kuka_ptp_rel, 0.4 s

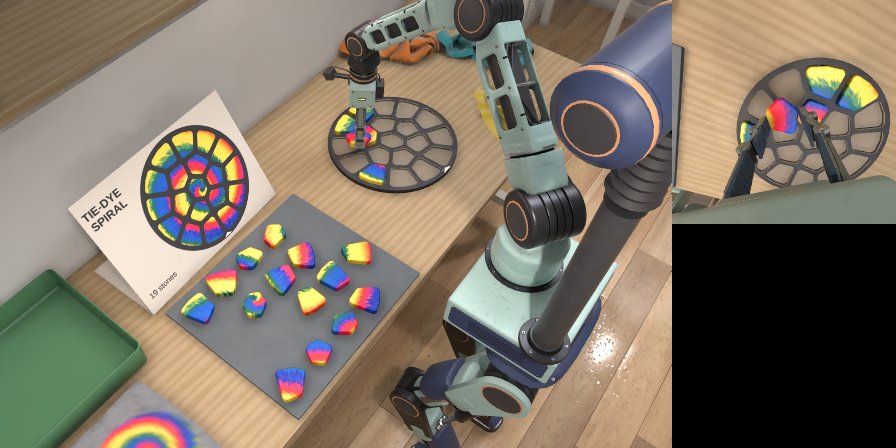R joints 34 48 22 88 -21 48 -40, 555 -185 81, 0 1 -100, 57 -82 -1, 51. Torso joints 375. Base. Camera -95 760 1224, 36 -47 -80, -79 -61 0

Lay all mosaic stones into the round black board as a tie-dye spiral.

PTP_REL {A1 6.96, A2 5.45, A3 1.71, A4 -9.63, A5 -2.05, A6 4.70, A7 -17.61}
GRIP(49.2)
